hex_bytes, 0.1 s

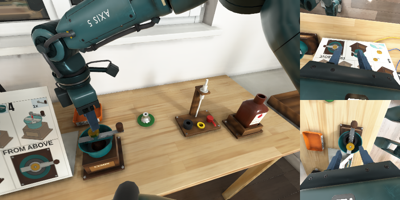R -165 294 261, -1 100 -1, 60 0 -80, 54. L -417 291 114, 0 100 0, -99 0 -14, 48. Base. Head -8 41. Camera 500, 0 66 76, 100 0 0

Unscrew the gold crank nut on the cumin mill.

7F780182C80080080082A800800800800800800905800800800800800
